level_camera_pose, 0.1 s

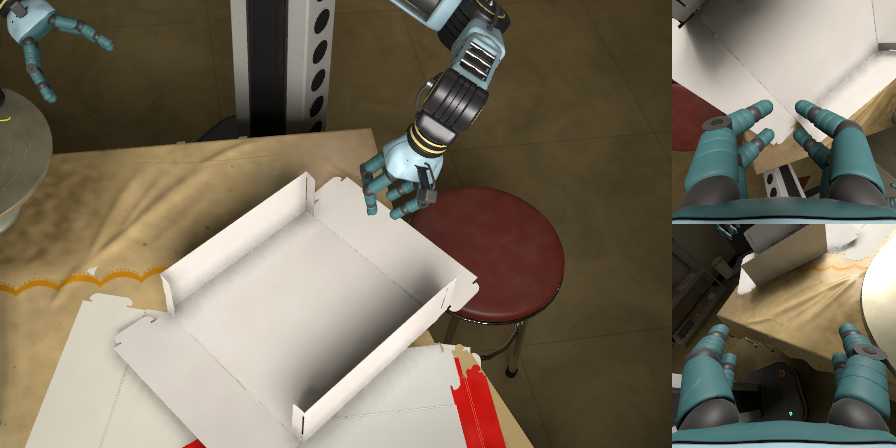R -381 948 1028, 70 52 -48, -70 39 -60, 112, tips 19 -66 131, 19 66 131, -19 66 131, -19 -66 131. L 132 945 764, -33 94 -3, -94 -33 -10, 22, tips 19 19 131, 19 -19 131, -19 -19 131, -19 19 131. Camera 1849, 5 80 60, 100 -6 0
R405737507570552452430539440112t500500500i500500500m500500500r500500500 L533736441467594497406467490022t500500500i500500500m500500500r500500500

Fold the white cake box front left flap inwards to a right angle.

L542737432469592477405468500022
